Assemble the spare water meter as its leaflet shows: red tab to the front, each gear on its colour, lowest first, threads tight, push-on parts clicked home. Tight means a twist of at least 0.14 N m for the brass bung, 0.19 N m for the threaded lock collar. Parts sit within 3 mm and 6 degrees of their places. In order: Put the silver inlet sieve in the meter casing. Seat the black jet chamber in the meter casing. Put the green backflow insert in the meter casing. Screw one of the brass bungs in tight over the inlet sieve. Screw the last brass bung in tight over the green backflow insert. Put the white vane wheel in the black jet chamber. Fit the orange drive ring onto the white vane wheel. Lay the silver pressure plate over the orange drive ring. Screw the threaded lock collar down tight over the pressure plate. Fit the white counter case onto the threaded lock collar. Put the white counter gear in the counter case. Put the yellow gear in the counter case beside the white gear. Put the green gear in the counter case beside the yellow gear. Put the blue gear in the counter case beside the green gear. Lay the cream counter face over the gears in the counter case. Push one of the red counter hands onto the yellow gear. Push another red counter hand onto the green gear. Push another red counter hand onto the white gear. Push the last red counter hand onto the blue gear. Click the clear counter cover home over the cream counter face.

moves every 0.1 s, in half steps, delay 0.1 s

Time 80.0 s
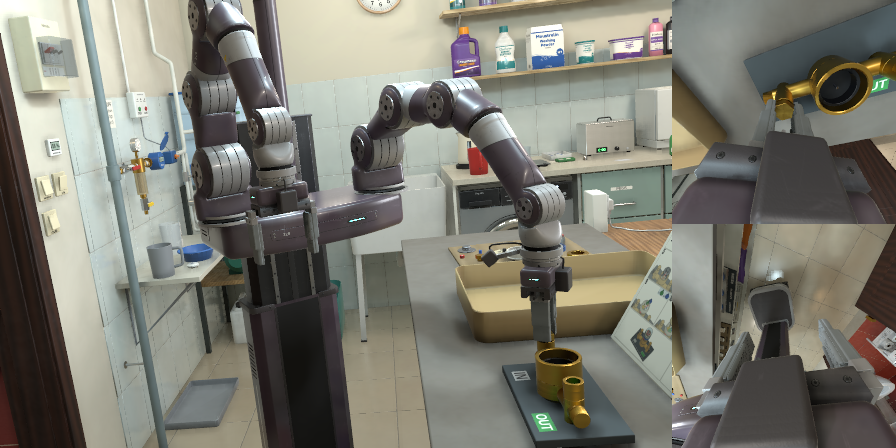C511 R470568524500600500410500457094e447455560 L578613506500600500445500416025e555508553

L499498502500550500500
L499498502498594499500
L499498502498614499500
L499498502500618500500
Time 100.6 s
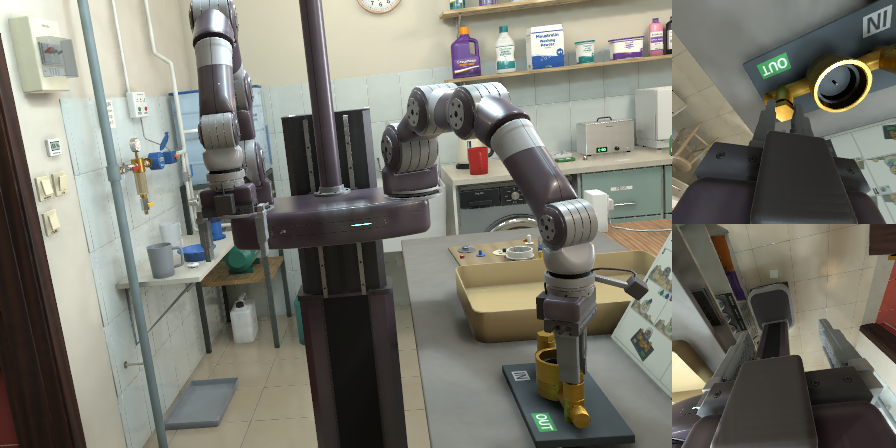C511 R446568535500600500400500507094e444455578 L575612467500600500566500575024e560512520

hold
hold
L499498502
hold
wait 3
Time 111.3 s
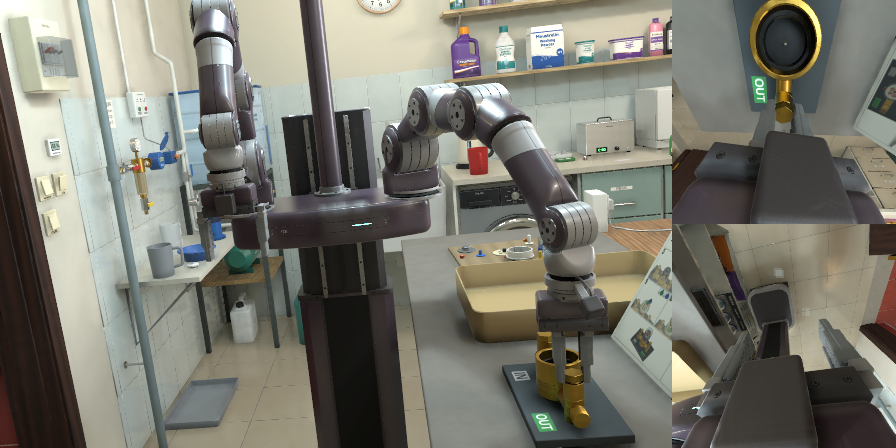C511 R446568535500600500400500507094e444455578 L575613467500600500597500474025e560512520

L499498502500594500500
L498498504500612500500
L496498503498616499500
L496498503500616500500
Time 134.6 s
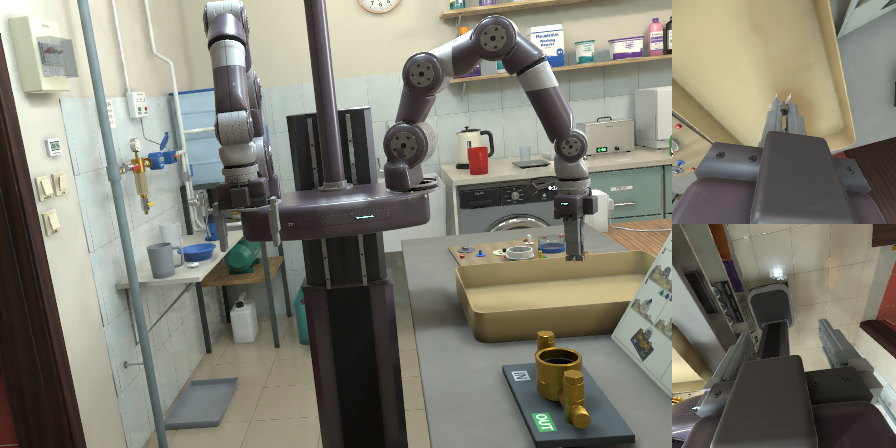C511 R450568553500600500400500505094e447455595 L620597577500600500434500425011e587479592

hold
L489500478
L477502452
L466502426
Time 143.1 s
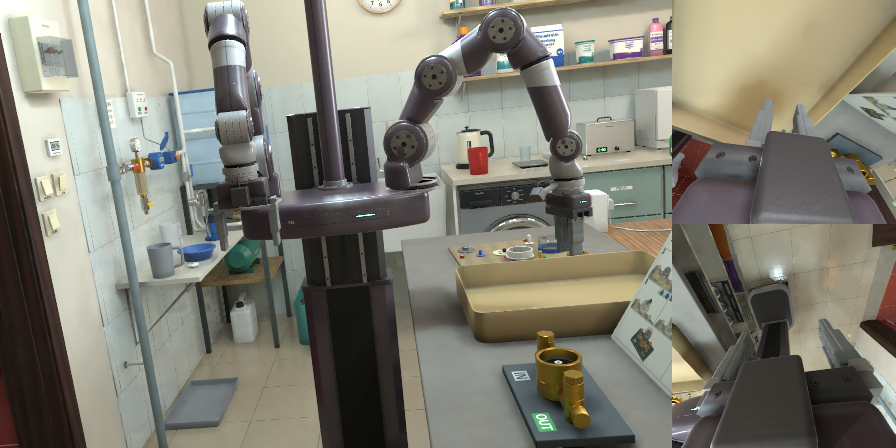C511 R450568553500600500400500505094e447456596 L618597580499600499532499405031e591476592

hold
hold
hold
hold
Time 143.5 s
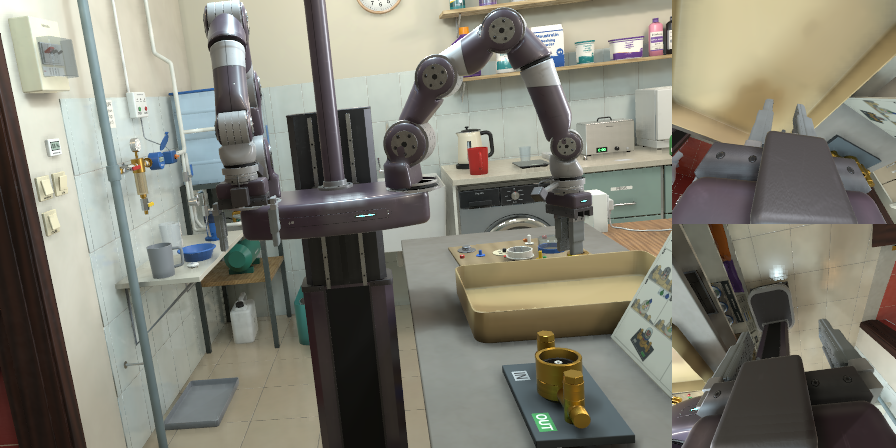C511 R450568553500600500400500505094e447456596 L618597581500600500532500405031e591476592

B496498502
B486492508
B474485514
B469482517
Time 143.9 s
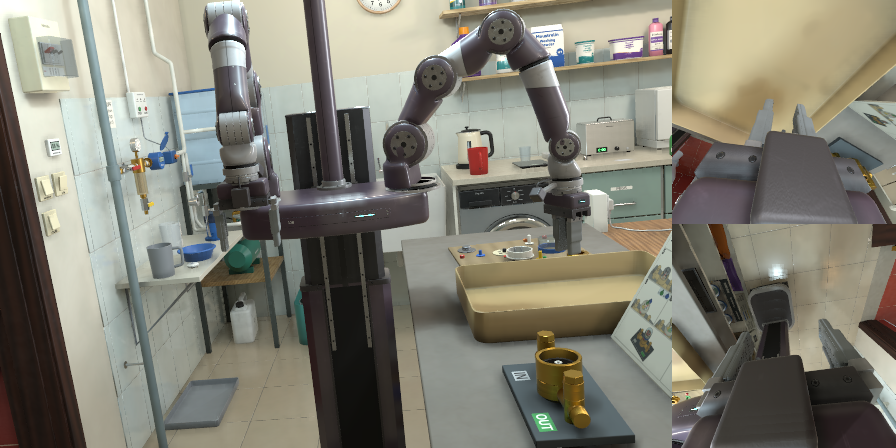C511 R450568556500600501400500503094e444455601 L617598588499600500534501406031e589475600

B473485515
B484492509
B489498507
B480500512
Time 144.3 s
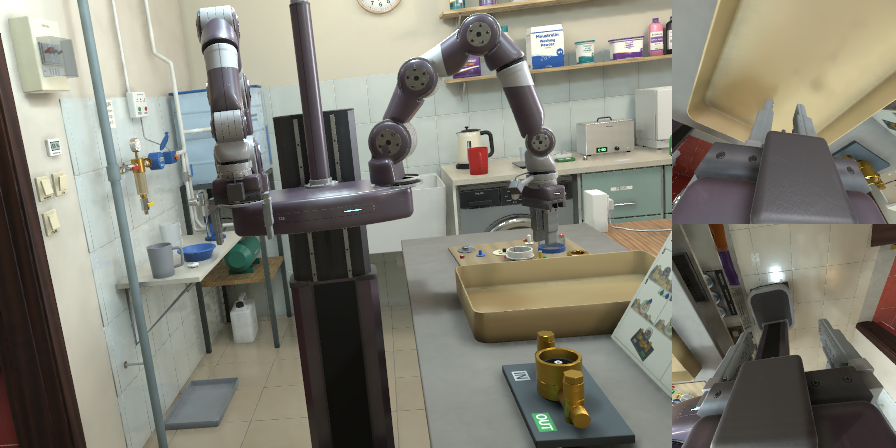C511 R447568567501600499400501499094e442456607 L613596604500600499537499407031e586476612

B465500520
B454500527
B450500530
B452499528
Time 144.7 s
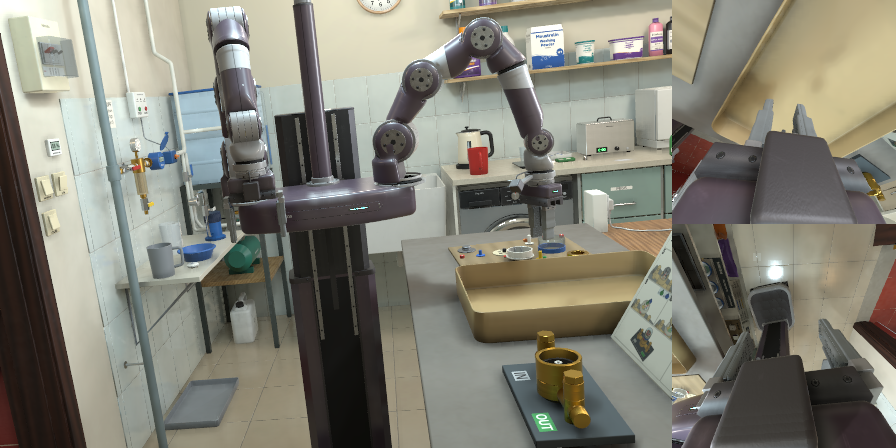C511 R453568582500600500400500492094e444455624 L616597631499600499544500410031e588475638

B463499521
B479500512
hold
hold
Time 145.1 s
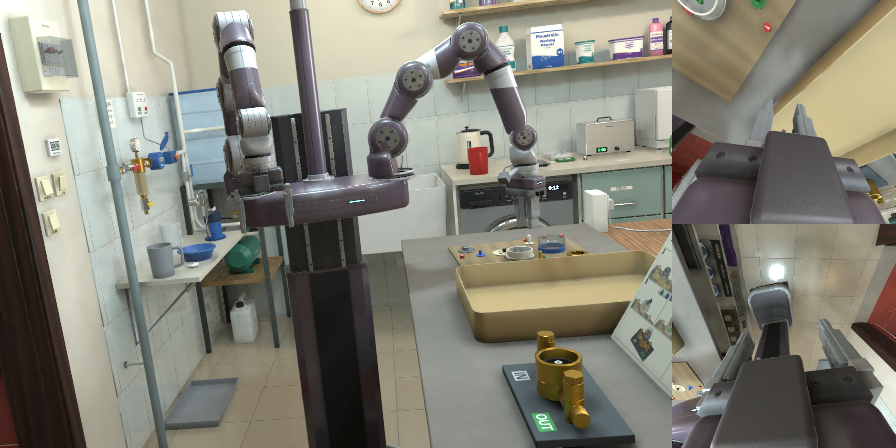C511 R455568591500600500401500488094e445456630 L616597646500600499548500412031e588476652

hold
hold
hold
hold
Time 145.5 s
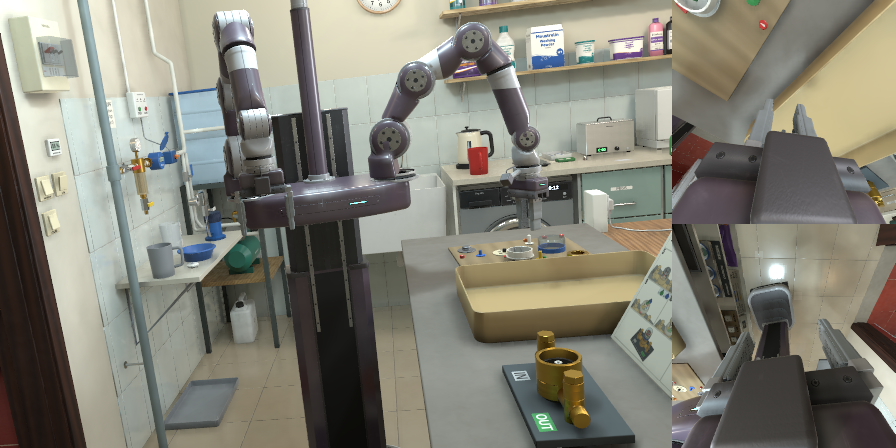C511 R455568590500600500401500488094e445456631 L616597646500600500548500412031e588476652

hold
hold
L502502522500492500500
L509508552500482500500
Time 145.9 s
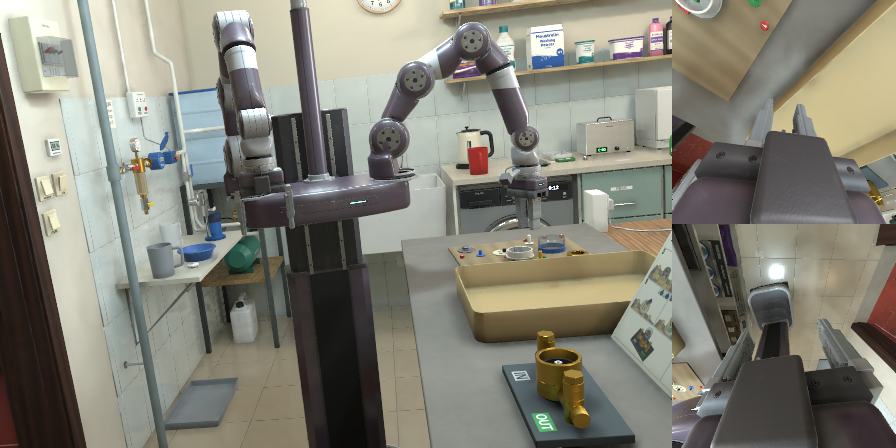C511 R455568589500600500401500488094e445456631 L617597647500600500550500413031e588476653

L516512583500472500500
L521516603500466500500
L524518614501462498500
L524520618503462499500
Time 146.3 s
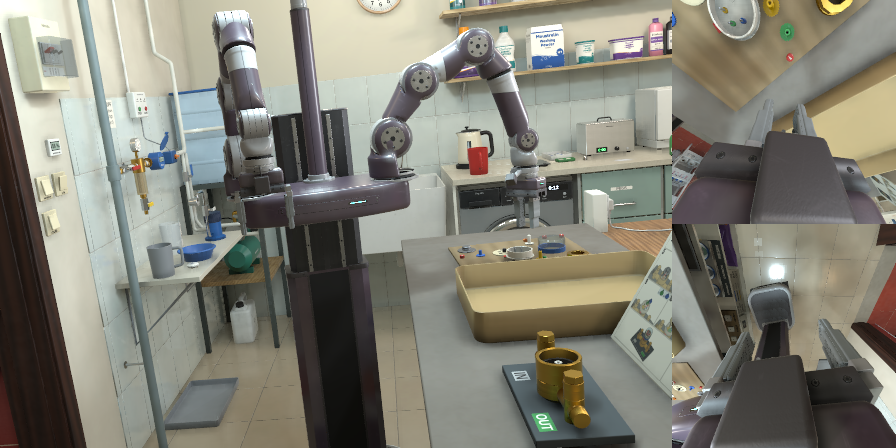C511 R456568590500600500401500488094e445456631 L622601668500600499569499427031e592480667

L525520621503464499500
L525518621503466499500
L526518619503468499500
L526520619503470499500
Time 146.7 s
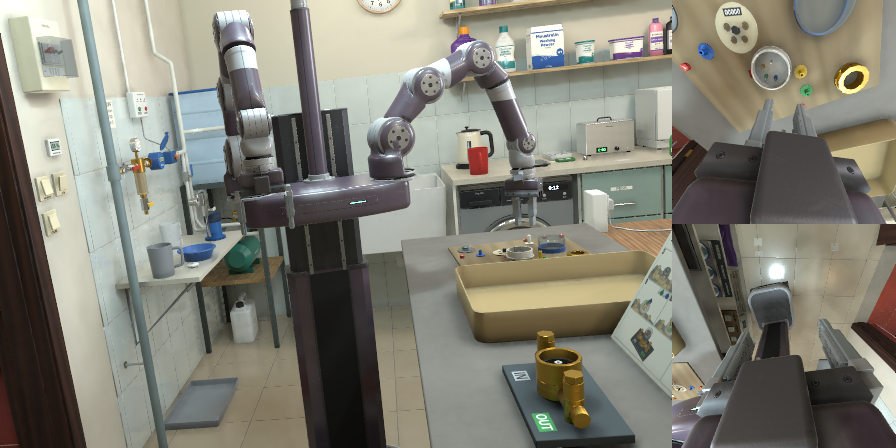C511 R455568590500600500401500488094e445456631 L628606694499600499585500447031e595487684

L525520621503472499500
L525520621503472499500
L528518620503474499500
L528520620503478499500
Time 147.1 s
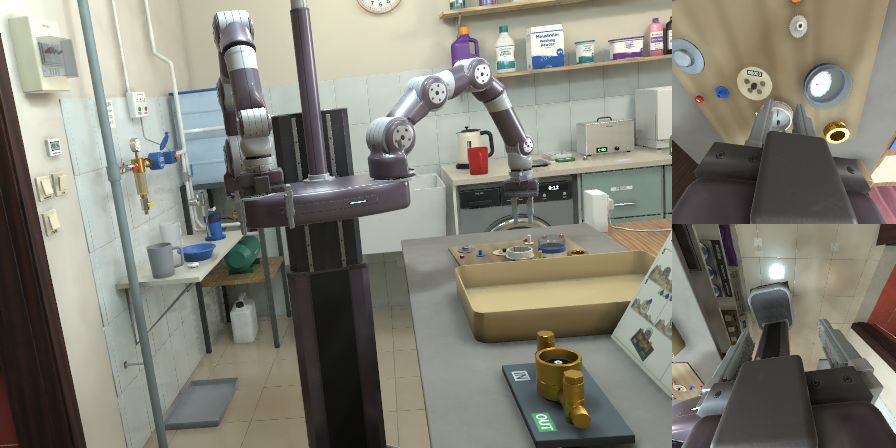C511 R455568590500600500401500488094e445456631 L634611720499600499594500466031e596498699

L525524617504480497500
L523528607504482497500
L517534576503488499500
L509536543503494499500
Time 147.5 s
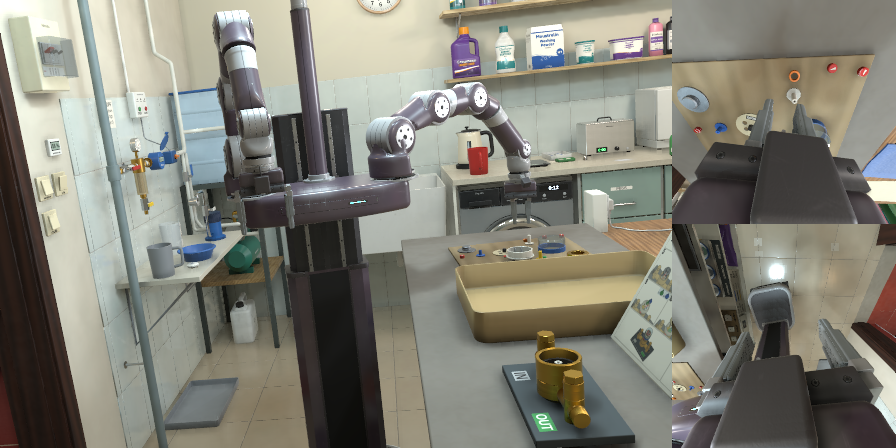C511 R455568590500600500401500488094e445456631 L639617742499600499598501478031e596515710

L504522518
hold
hold
L499498497
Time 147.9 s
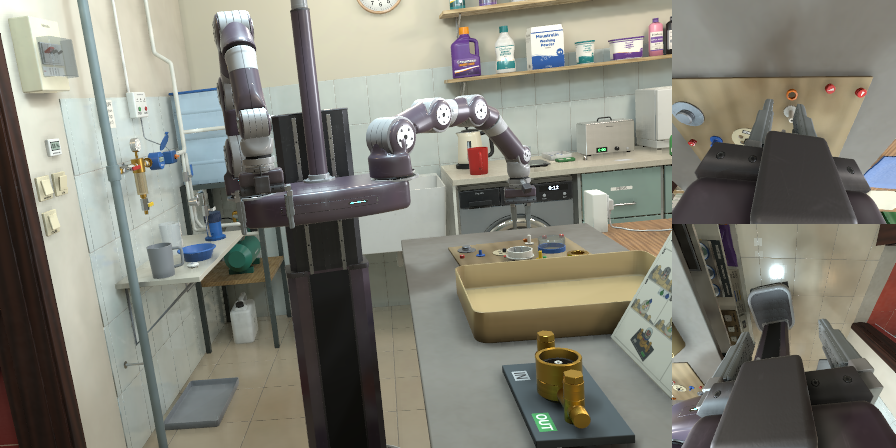C511 R455568590500600500401500488094e445456631 L640620744500600500598500479031e596520711

hold
hold
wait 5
L497498496
hold
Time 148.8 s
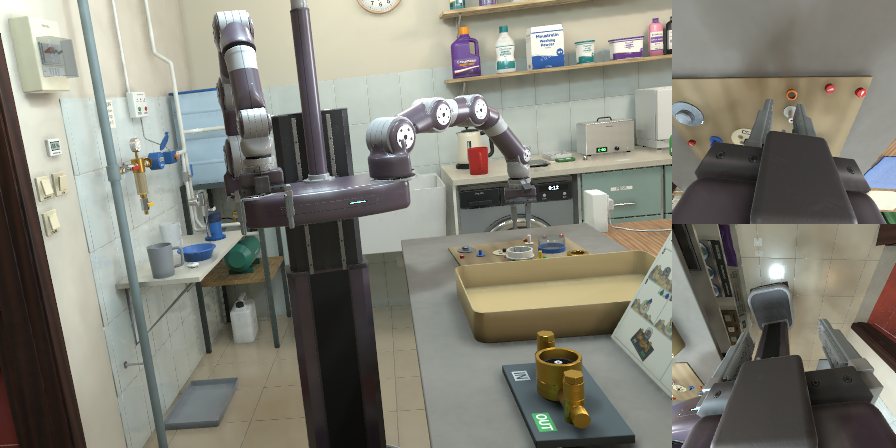C511 R455568590500600500401500488094e445456631 L640621744500600500598500479031e596520711

hold
hold
L506500501500512500500
L514506503500522500500
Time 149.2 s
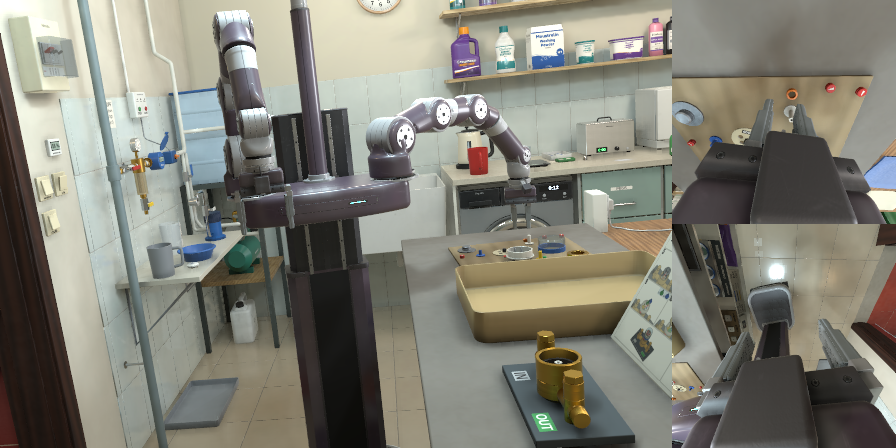C511 R455568590500600500401500488094e445456631 L641621744500600500597500475031e596521711

L514516503500522500500
L511526501501518498500
L506532501501510498500
L503532499501504498500
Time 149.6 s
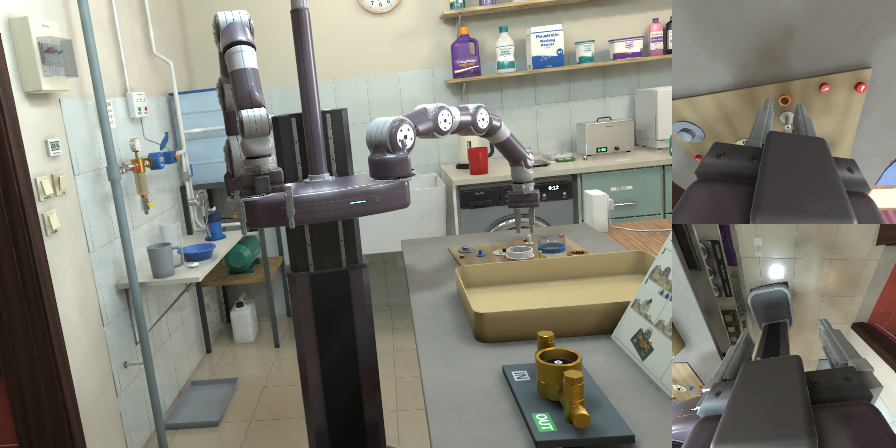C511 R455568590500600500401500488094e445456631 L643626745500600500593500463031e597529711

L499526497
L498518499
L498508499500500500500
L496504498
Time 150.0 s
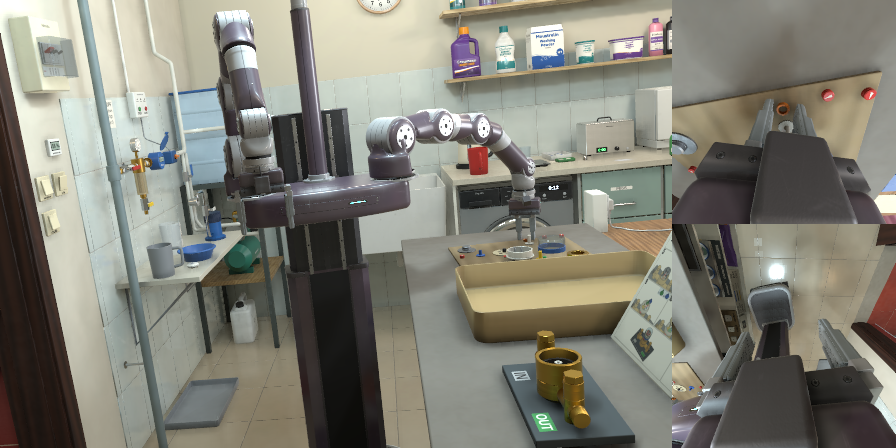C511 R455568590500600500401500488094e445456631 L643631745500600500593500462031e597534711

hold
hold
L499498497500500500478
hold
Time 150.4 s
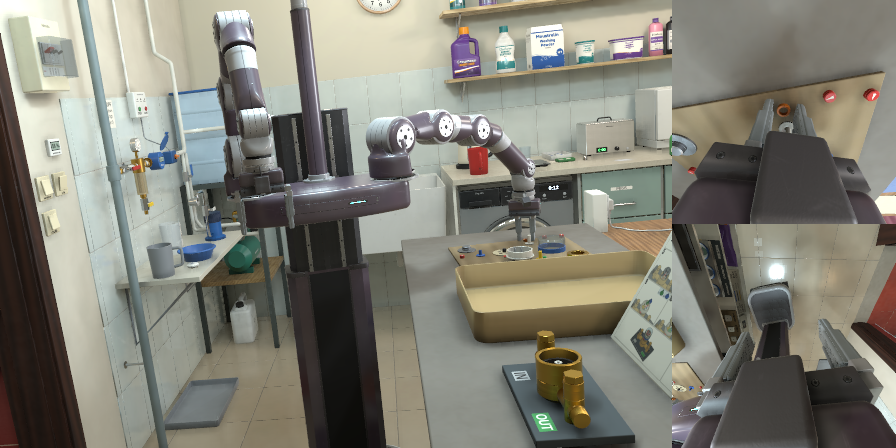C511 R455568590500600500401500488094e445456631 L643631745500600500593500462017e597534711

hold
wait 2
L498502499
L498508499
hold
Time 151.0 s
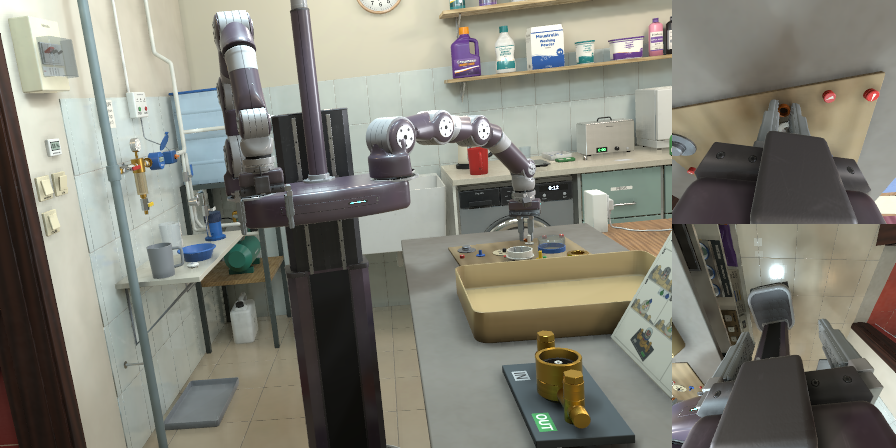C511 R455568590500600500401500488094e445456631 L644631745500600500593500462018e597535711

hold
hold
L496484498
L497458494
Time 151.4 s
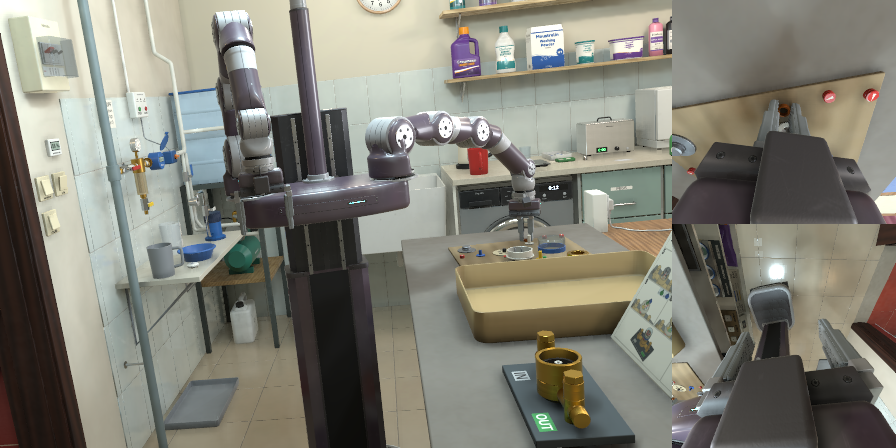C511 R455568590500600500401500488094e445456631 L643631745500600500593500462018e597534711

L492426476500502500500
L482412448500506500500
L473430414500508500500
L468456389499512502500
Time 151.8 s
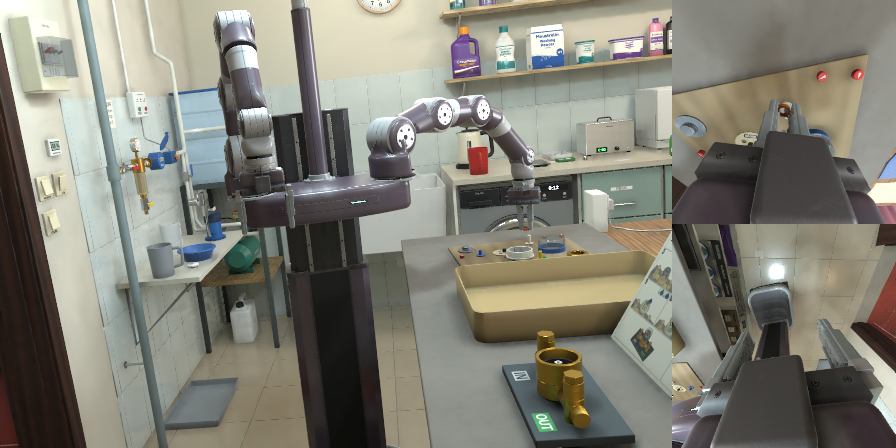C511 R455568590500600500401500488094e445456631 L642617738501600501592499460018e597510706

L468472380499514502500
L469474378499516502500
L466476379496518503500
L464476378496520503500
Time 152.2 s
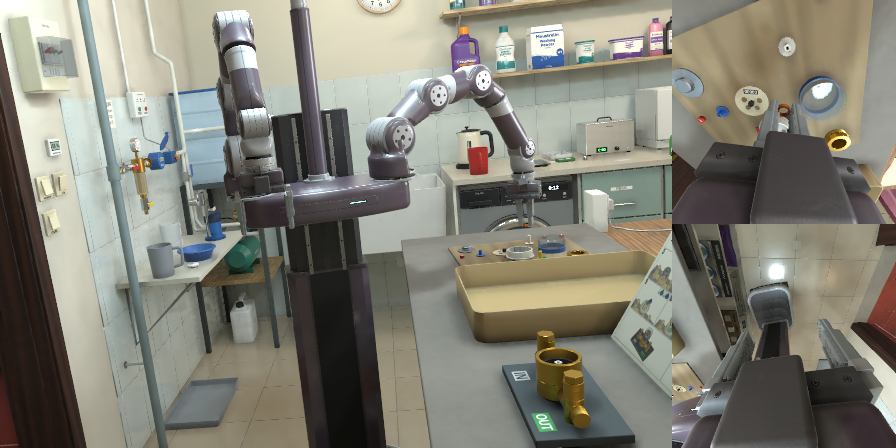C511 R456568590500600500401500488094e445456631 L635611712501600501587500450018e596495692

L463476380499522502500
L463474380499524502500
L466474379497526501500
L466476379497528501500
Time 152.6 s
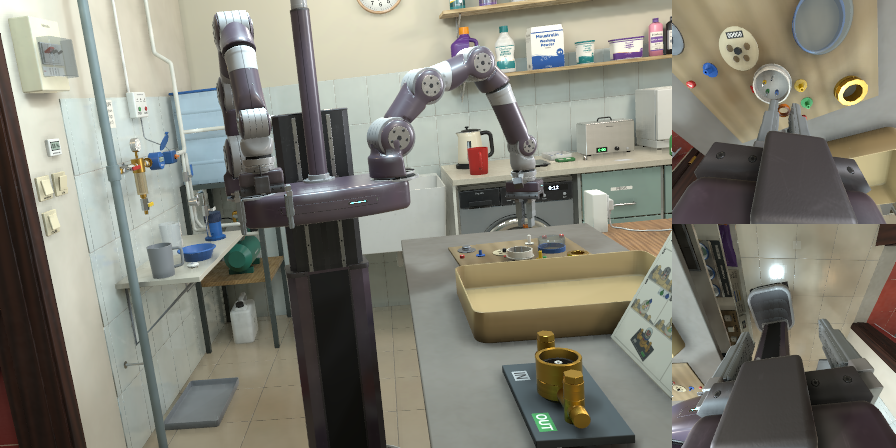C511 R455568590500600500401500488094e445456631 L627605687501600501577500436018e594485676

L466476379497530501500
Re500502500 L466476379499532502500e489468422
L466476383499534502500
L469478390497534501500
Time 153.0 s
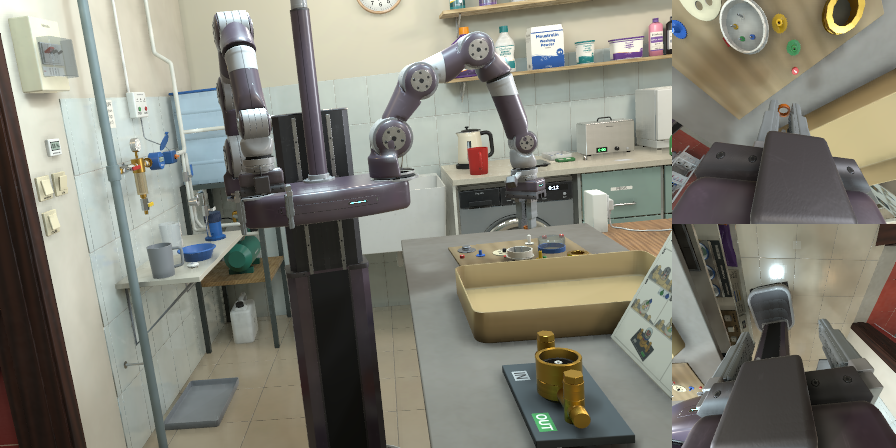C511 R455568590500600500401500488094e445456631 L620600661500600501561501421018e591478659

L474482412497530501500
L479486437497522501500
L488492467497512501500
hold
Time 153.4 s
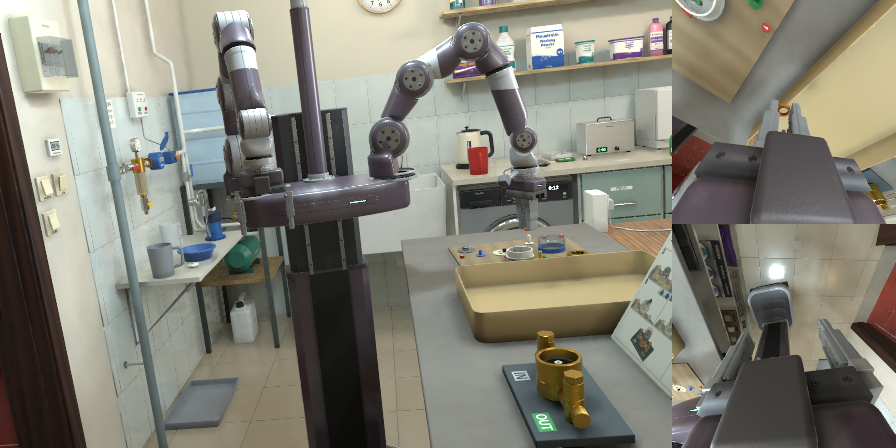C511 R455568590500600500401500488094e445456631 L615597644501600501545500410018e587475650

hold
hold
L498498499
hold
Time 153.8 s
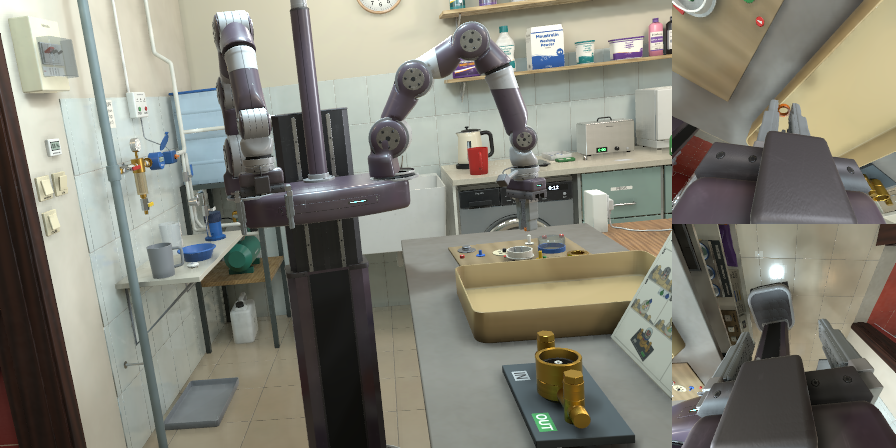C511 R456568590500600500401500488094e445456631 L615597644500600500544500410018e587475650

B503500499
B513499497
B527499493
B539498490
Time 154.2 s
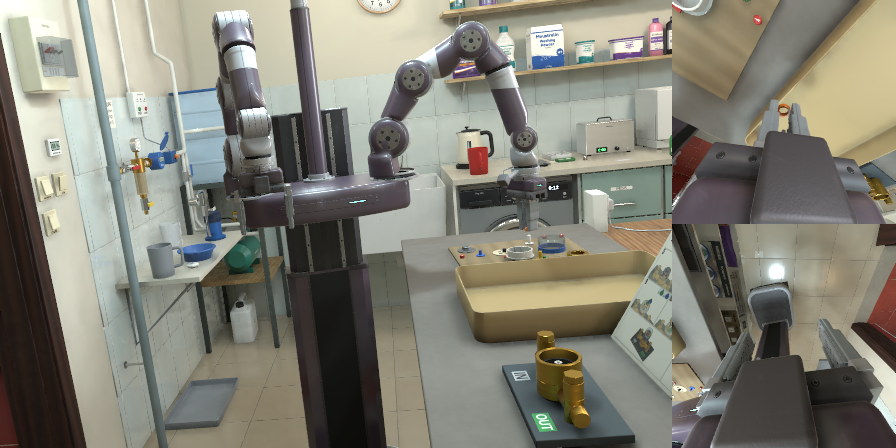C511 R455568588500600499401500489094e445456626 L615597640500600499543499410018e587475644

B549498487
B556497486
B558497485
B556497485
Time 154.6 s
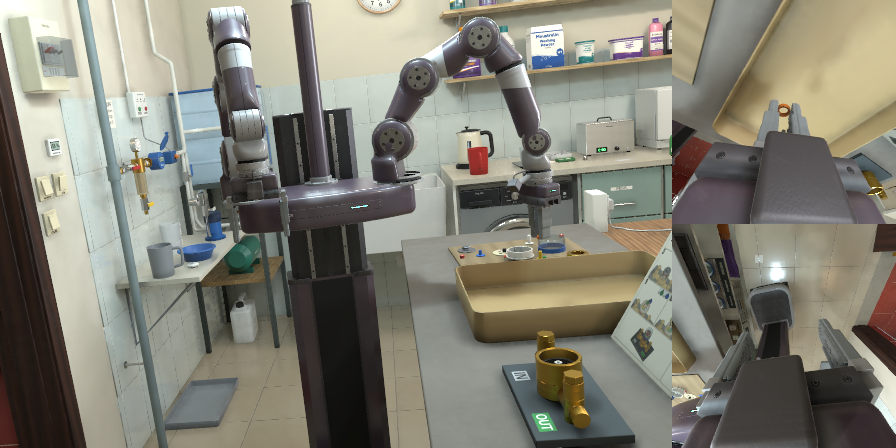C511 R453568565500600500400500492094e444456605 L615597611500600500539500408018e588475616

B551497486
B542498489
B530499492
B517499495
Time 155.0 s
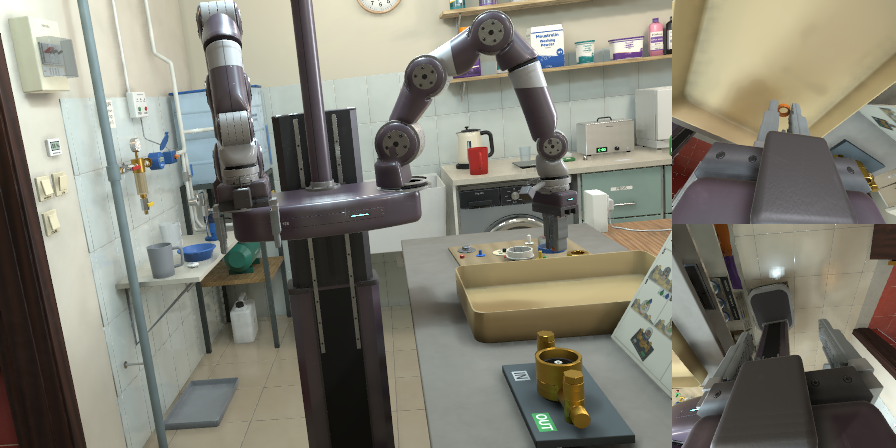C511 R451568546500600500400500496094e443456588 L614597586500600501536500407018e587475595

hold
hold
hold
hold
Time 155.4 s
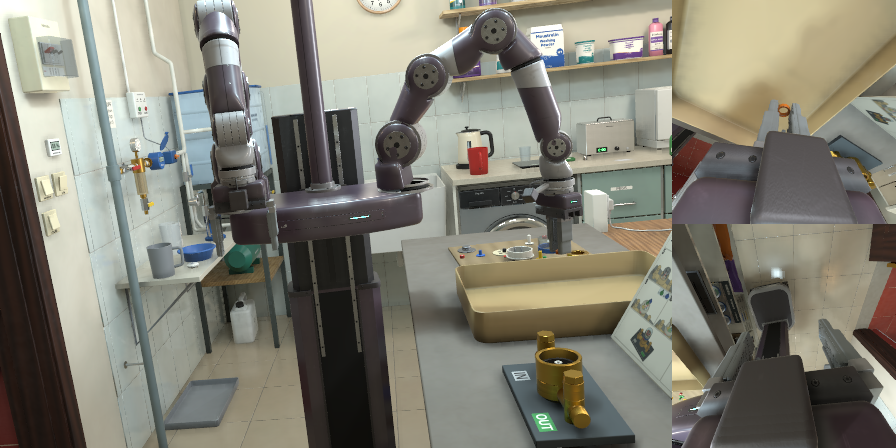C511 R450568545500600500400500497094e443456587 L614597584500600500536500407018e587475593

hold
hold
hold
hold
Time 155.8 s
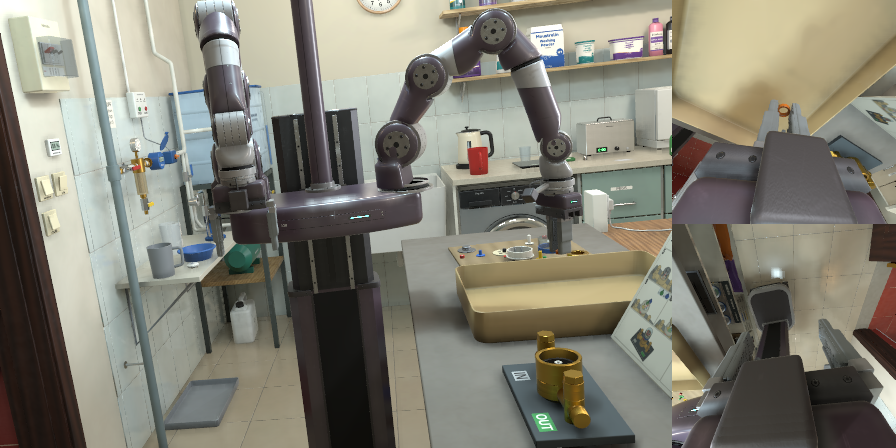C511 R450568544500600500400500497094e443456586 L614597583500600500535500407018e587475593

hold
hold
L490500477500508500500
L481504450500516500500
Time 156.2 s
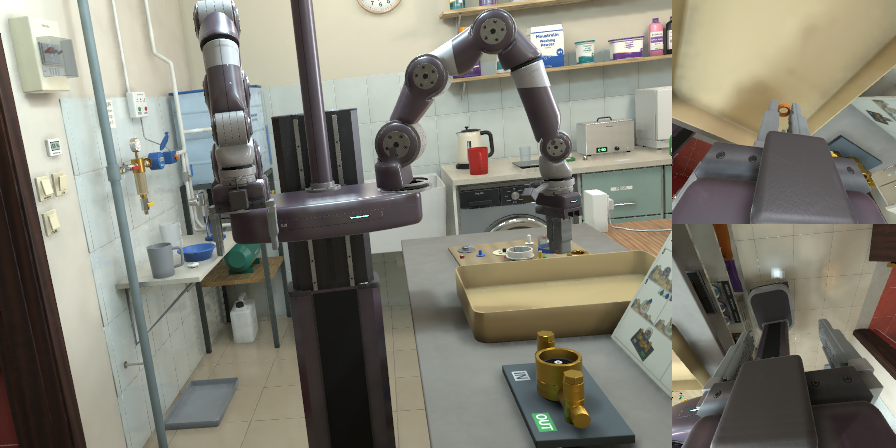C511 R450568544500600500400500497094e443456586 L614597583500600500535500406018e586476591

L469506421500524500500
L459508400500532500500
L457508388498534499500
L457508383497534501500
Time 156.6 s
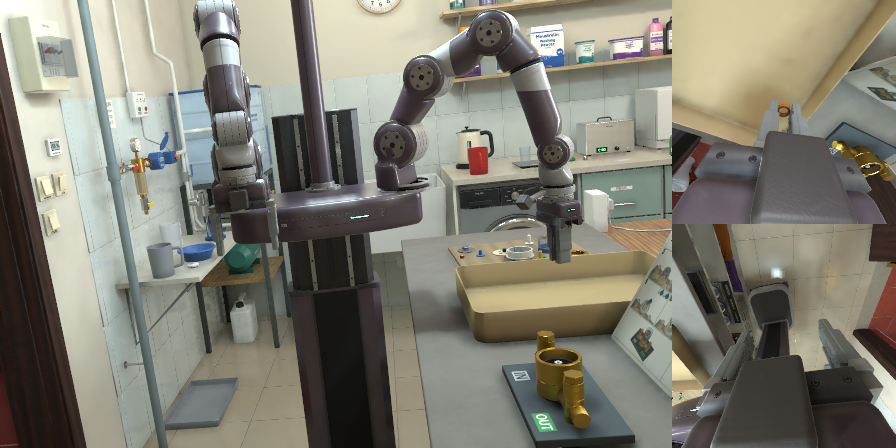C511 R450568544500600500400500497094e443456586 L607599565501600501516501401018e582478578

L455508382497534501500
L453510383497534501500
L455508382497530501500
L455508382497528501500
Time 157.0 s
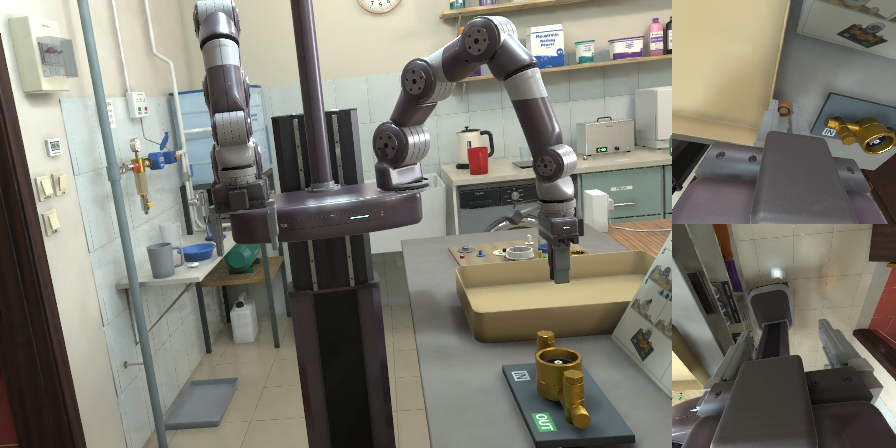C511 R450568544500600500400500497094e443456586 L597602539501600501491501400018e574483562

L455508382497526501500
L455508382497524501500
L455508382496520503500
L456510385496518503500
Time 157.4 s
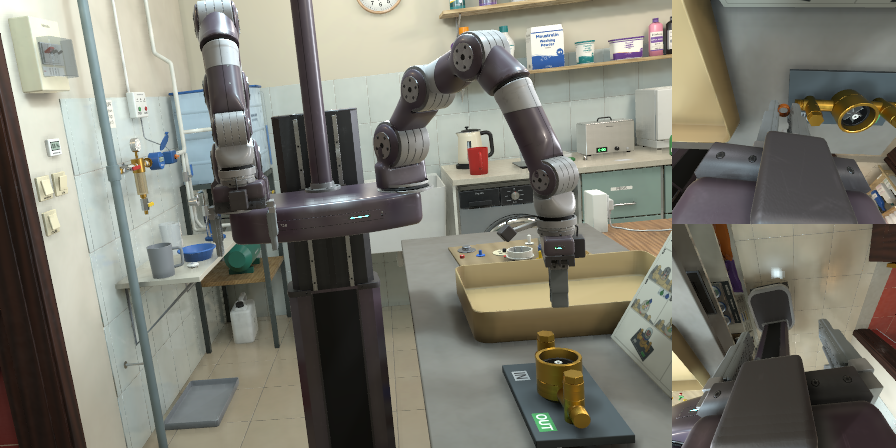C511 R450568544500600500400500497094e443456586 L588604514501600501473502404018e566492549

L458512386497518501500
L460516394497516501500
L470528424496512500500
L483534455
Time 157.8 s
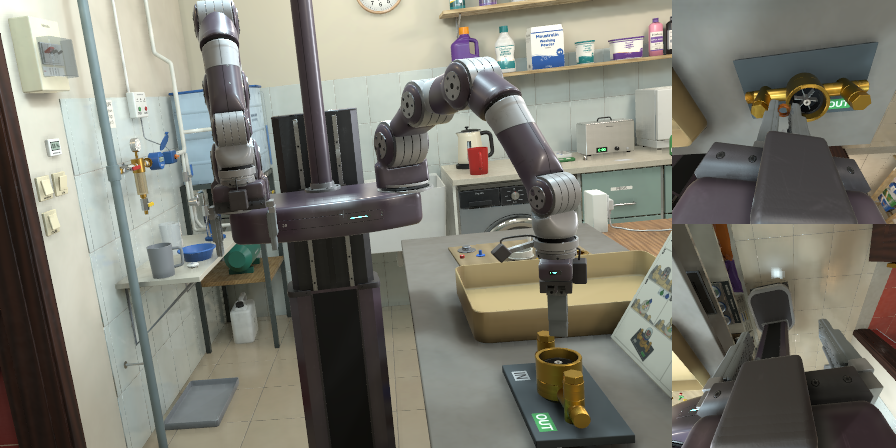C511 R450568544500600500400500497094e443456587 L579608491500600501461501408018e561505539

L492522480498502499500
hold
hold
hold
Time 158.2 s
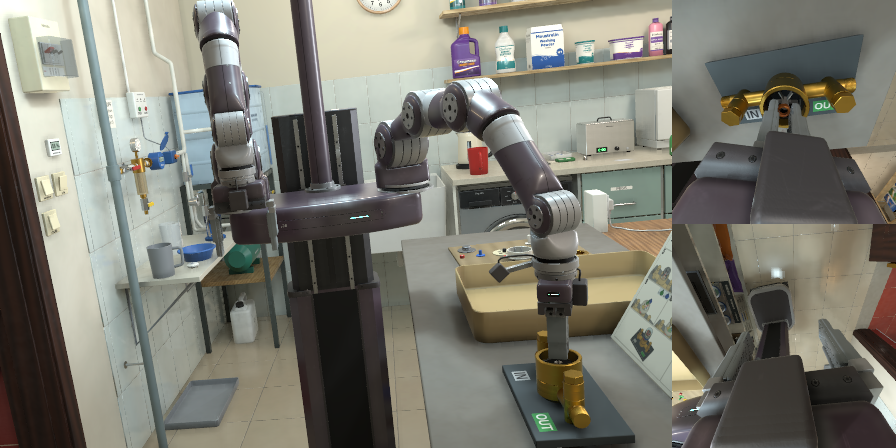C511 R450568544500600500400500497094e443456587 L577612487500600500460500408018e560509538

hold
hold
hold
hold
L500498504
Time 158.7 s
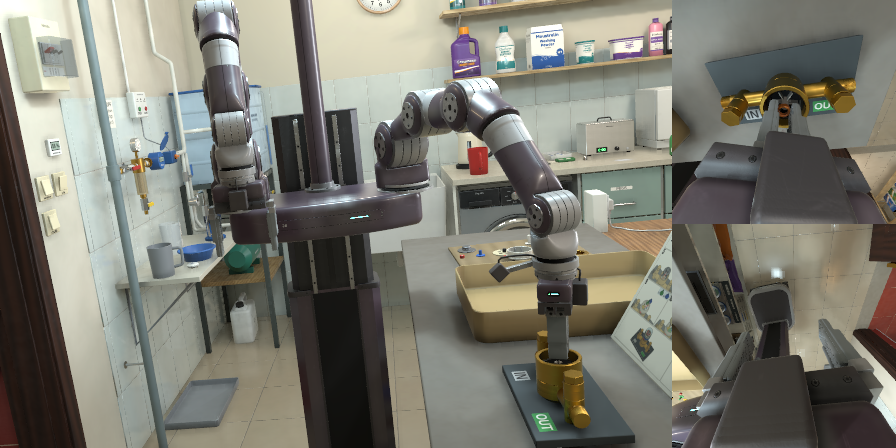C511 R450568544500600500400500497094e443456587 L577612487500600500460500408018e560509538

hold
hold
hold
L496502498
L495508497
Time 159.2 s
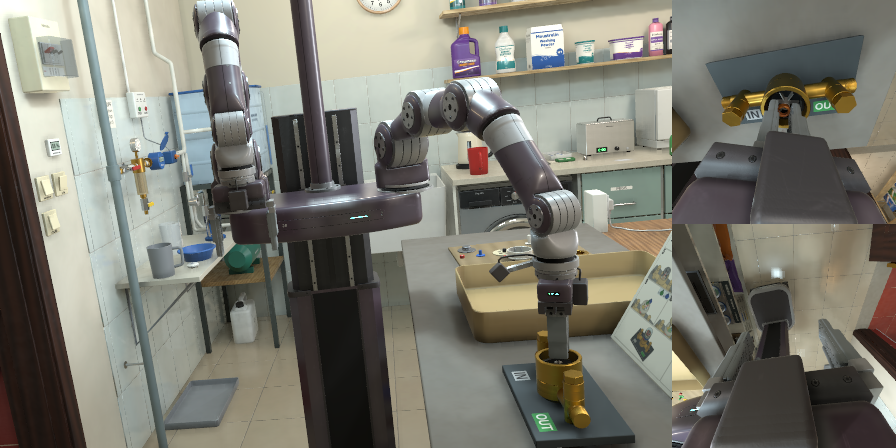C511 R450568544500600500400500497094e443456587 L577612487500600500460500408018e560510537

L496510498
L497506501
L499504502
L499504502
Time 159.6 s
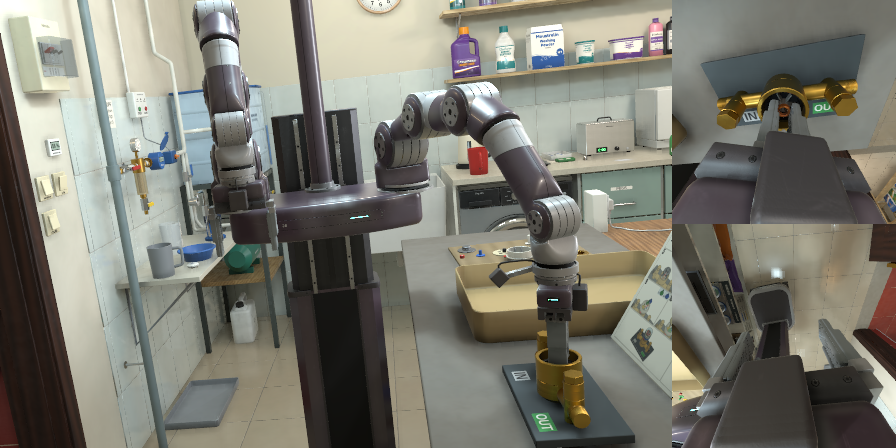C511 R450568544500600500400500497094e443456587 L577615486500600500460500408018e560512537

hold
hold
hold
L498502504
L498504504500500500510
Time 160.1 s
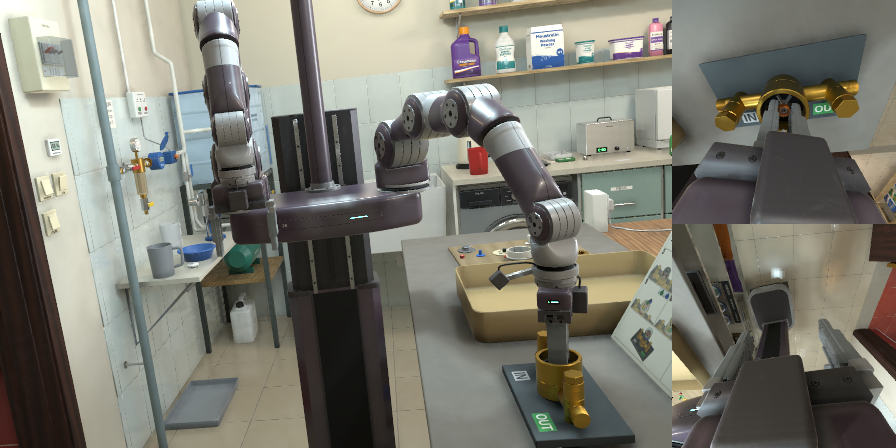C511 R450568544500600500400500497094e443456587 L577615486500600500460500408018e560512537

L499504502500500500505
hold
hold
hold
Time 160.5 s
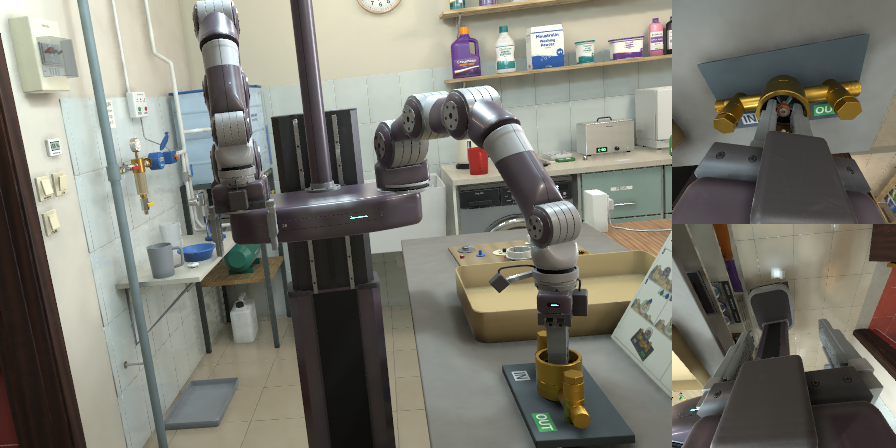C511 R450568544500600500400500497094e443456587 L577616486500600500460501408023e560513537

hold
hold
L499472502
L501448507
L509436534500494500500
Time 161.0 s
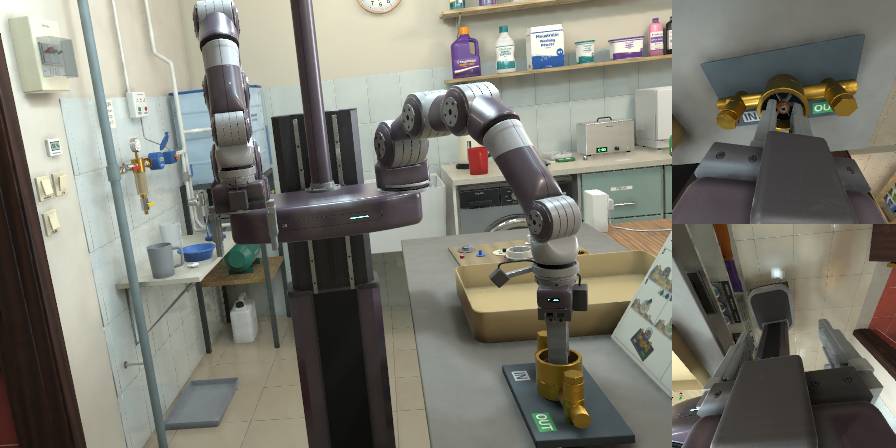C511 R450568544500600500400500497094e443456587 L577611487500600500460500408023e560508538

L520440566500484500517
L530458594500476500500
L538480614502472501500
L541490620502468501500
